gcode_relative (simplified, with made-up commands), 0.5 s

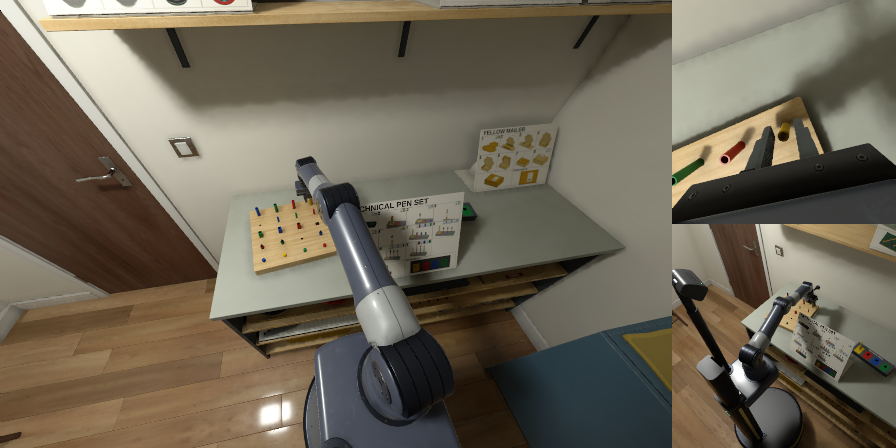R 786 132 888, 26 -1 -96, 0 -100 1, 30. Base. Head -9 49. Camera 19 141 1598, 64 -11 -76, -16 -99 0

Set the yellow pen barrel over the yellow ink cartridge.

G91 G1 X-0.2 Y-0.2 Z-0.9 A0.4 B0.0 C0.0 S1.8
